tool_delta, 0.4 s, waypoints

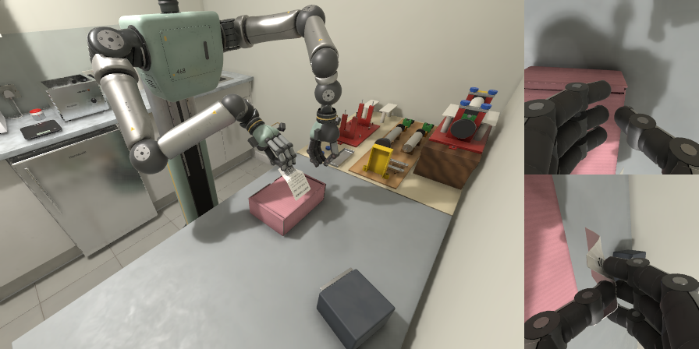R 61 412 608, 59 54 -60, 37 -84 -39, 0, tips 0 -5 144, 23 3 144, 0 8 147, -23 1 145. L 194 452 680, 4 100 -5, 71 -6 -70, 4, tips 0 12 145, 23 -10 147, 0 -10 146, -23 -10 147. Base. Camera 613, -2 59 80, 100 4 0

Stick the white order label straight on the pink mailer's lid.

R519480469501502498500t500505498i500500500m500490496r500500500 L500500500500500500501t500500500i500501499m500500500r500501499 B500500500
